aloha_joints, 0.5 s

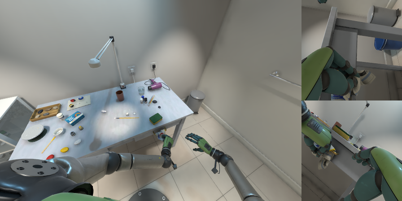R joints 26 22 -37 43 136 -61 -120, 548 -124 700, 26 64 -72, 27 67 69, 96, tips 15 -12 123, 21 106 124, 4 106 125, -13 107 122, -28 104 102. L joints 22 10 -74 65 -51 -64 63, 528 68 654, 51 53 -68, -85 42 -31, 0, tips 14 -39 124, 22 -48 125, 5 -48 126, -12 -47 122, -28 -49 109. Camera 127 31 1457, 68 28 -68, 38 -93 0
[0.390, 0.176, -1.283, 1.137, -0.892, -1.120, 1.106, 0.00, 0.014, -0.039, 0.124, 0.022, -0.048, 0.125, 0.005, -0.048, 0.126, -0.012, -0.047, 0.122, -0.028, -0.049, 0.109, 0.453, 0.383, -0.646, 0.742, 2.367, -1.058, -2.102, 1.00, 0.015, -0.012, 0.123, 0.021, 0.106, 0.124, 0.004, 0.106, 0.125, -0.013, 0.107, 0.122, -0.028, 0.104, 0.102]

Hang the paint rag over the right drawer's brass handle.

[0.387, 0.149, -1.295, 1.068, -0.931, -1.115, 1.150, 0.00, 0.021, -0.081, 0.098, 0.017, -0.024, 0.112, 0.005, -0.034, 0.118, -0.012, -0.047, 0.122, -0.028, -0.049, 0.109, 0.452, 0.383, -0.646, 0.742, 2.367, -1.058, -2.102, 1.00, 0.015, -0.012, 0.123, 0.021, 0.106, 0.124, 0.004, 0.106, 0.125, -0.013, 0.107, 0.122, -0.028, 0.104, 0.102]
